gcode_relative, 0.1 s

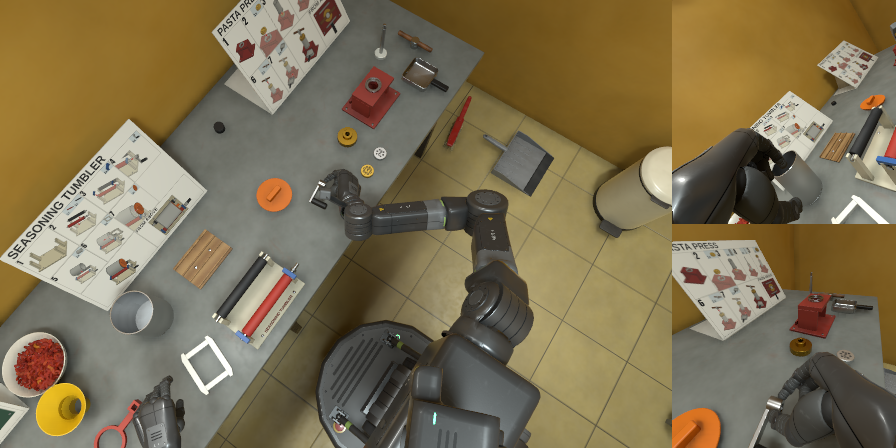R 510 -353 63, 63 13 -77, 20 -98 0, 6, tips 18 33 124, 15 61 125, 6 45 63, -10 43 56, -22 42 51. L 451 255 241, 38 -26 -89, -74 50 -46, 25, tips 15 -19 124, 15 -75 125, 6 -44 74, -10 -40 66, -21 -39 60. Base. Camera 213 5 1225, 17 -23 -96, -82 -58 -1

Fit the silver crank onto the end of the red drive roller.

T1 G91 G1 X0.0 Y0.1 Z1.0 A0.0 B0.0 C0.0 S0.0
T1 M100 (thumb) 1.1 2.8 -2.0
T1 M100 (index) 1.0 -2.8 -1.9
T2 G91 G1 X0.0 Y0.0 Z0.0 A0.0 B0.0 C0.0 S25.3
